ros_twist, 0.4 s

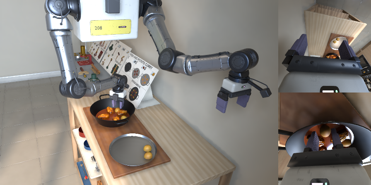R -11 77 63, -1 1 -100, 71 70 0, 39. L 665 258 387, 0 1 -100, 0 -100 -1, 94. Base. Camera 1157 -384 786, -79 41 -45, 44 90 5

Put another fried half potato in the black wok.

right_twist: {linear: {x: 0.135, y: -0.011, z: 0.134}, angular: {x: 0.00, y: 0.00, z: -0.15}}
right_gripper: {position: 0.039}
left_twist: {linear: {x: 0.000, y: 0.000, z: 0.000}, angular: {x: 0.00, y: 0.00, z: 0.00}}
left_gripper: {position: 0.094}
cmd_vel: {linear: {x: 0.000, y: 0.000}, angular: {z: 0.000}}
